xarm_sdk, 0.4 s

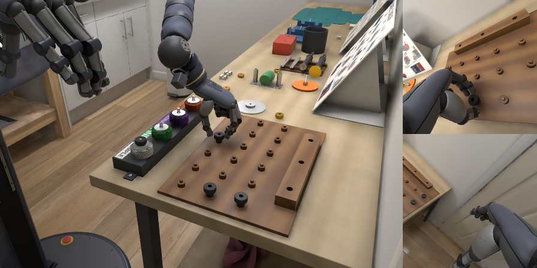R 440 -277 331, 0 0 -100, 100 0 0, 96, tips 15 -12 123, 21 106 124, 4 106 125, -13 107 122, -28 104 102. L 542 133 38, 0 0 -100, -97 -24 0, 27, tips 15 -25 124, 24 -67 125, 6 -68 125, -10 -41 65, -21 -39 59. Base. Camera 703 -587 472, -24 83 -51, 96 27 -1
right.set_servo_cartesian([439.7, -277.5, 331.4, -180.0, 0.0, 90.0])
right.set_gripper_position(850)
right.move_thumb(14.9, -12.0, 123.1)
right.move_index(21.1, 105.7, 124.2)
right.move_middle(3.9, 106.3, 125.3)
right.move_ring(-12.5, 106.7, 121.6)
right.move_little(-28.1, 104.4, 102.2)
left.set_servo_cartesian([542.1, 133.4, 37.6, 179.8, 0.1, -76.0])
left.set_gripper_position(241)
left.move_thumb(15.0, -25.2, 124.4)
left.move_index(23.8, -66.6, 125.5)
left.move_middle(6.1, -68.2, 125.3)
left.move_ring(-9.5, -40.7, 65.4)
left.move_little(-21.2, -38.8, 59.3)
base.move(0.0, 0.0, 0.0)

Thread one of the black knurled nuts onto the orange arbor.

right.set_servo_cartesian([439.7, -277.6, 331.3, -180.0, 0.0, 90.0])
left.set_servo_cartesian([542.2, 133.5, 31.6, 179.8, 0.1, -76.0])
left.set_gripper_position(44)
left.move_thumb(15.0, -28.8, 124.5)
left.move_index(23.8, -60.0, 125.5)
left.move_middle(6.1, -60.1, 125.3)
left.move_ring(-9.5, -40.8, 64.6)
left.move_little(-21.0, -38.8, 59.1)
